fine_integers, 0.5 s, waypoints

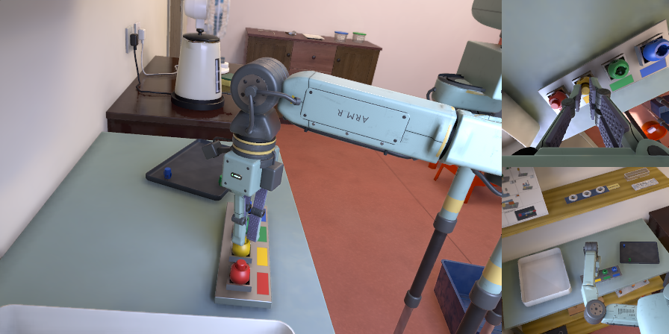R 625 313 65, 0 0 -100, -37 -93 0, 13. Camera 578 837 440, 8 -90 -44, -98 -14 11
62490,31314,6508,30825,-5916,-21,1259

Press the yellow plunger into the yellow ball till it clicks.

62507,31277,6507,30838,-5830,-24,2478
